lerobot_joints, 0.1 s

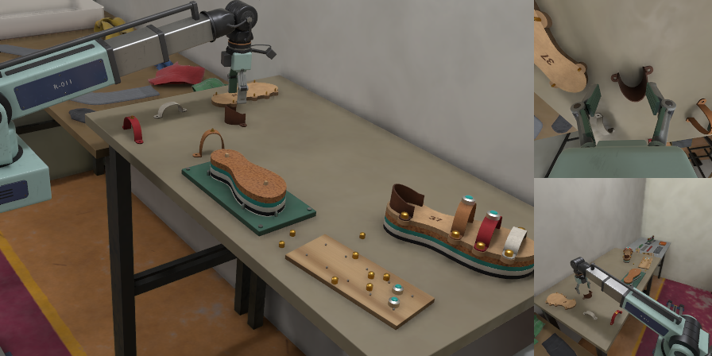R joints 5 102 117 117 0 -102 12, 727 -66 71, 0 -1 -100, -30 -95 1, 73. Torso joints 701. Base. Camera -339 -1517 795, 56 68 -48, 79 -61 7
{"j1.pos": 5.5, "j2.pos": 101.9, "j3.pos": 117.5, "j4.pos": 117.5, "j5.pos": -0.3, "j6.pos": -102.0, "j7.pos": 11.9, "grip.pos": 76, "t1.pos": 700.8, "forward.pos": 0.0, "left.pos": 0.0, "turn_left.pos": 0.0}

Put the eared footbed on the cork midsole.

{"j1.pos": 0.8, "j2.pos": 100.7, "j3.pos": 134.3, "j4.pos": 134.3, "j5.pos": 0.3, "j6.pos": -100.9, "j7.pos": 4.2, "grip.pos": 76, "t1.pos": 700.8, "forward.pos": 0.0, "left.pos": 0.0, "turn_left.pos": 0.0}
